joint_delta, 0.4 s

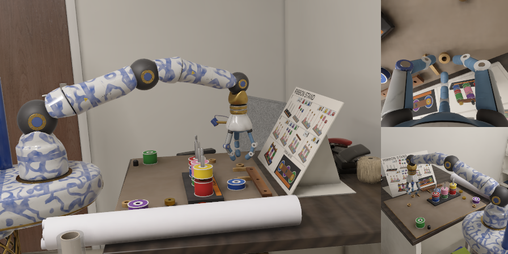R joints 3 66 6 40 -5 74 -13, 702 -6 53, 0 0 -100, 97 25 0, 39, tips 0 -28 146, 23 14 146, -23 14 146. Torso joints 528. Base. Camera 68 -1286 449, 33 92 -20, 94 -35 -5

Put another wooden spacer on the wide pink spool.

R500500500505500493499504t500499500i502501500m498501500 B500500500
